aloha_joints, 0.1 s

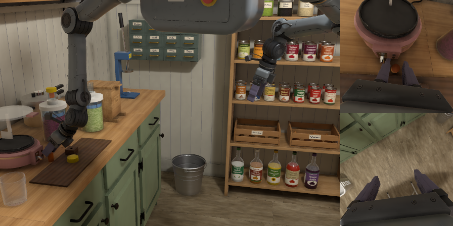R joints 65 24 -87 85 -66 -12 -125, 466 -30 242, -2 29 -96, 100 0 -2, 94. L joints 16 67 -118 81 -11 -52 31, -44 649 46, -13 66 -74, 98 19 0, 33. Torso joints 772. Base. Camera -988 -455 657, 82 47 -31, 50 -87 -1
[0.278, 1.176, -2.059, 1.415, -0.192, -0.899, 0.549, 0.36, 1.127, 0.417, -1.515, 1.490, -1.157, -0.209, -2.187, 1.00, 0.772, 0.000, 0.000, 0.000]

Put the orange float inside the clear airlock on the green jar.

[0.278, 1.176, -2.059, 1.416, -0.192, -0.900, 0.549, 0.20, 1.127, 0.417, -1.515, 1.490, -1.157, -0.209, -2.187, 1.00, 0.772, 0.000, 0.000, 0.000]
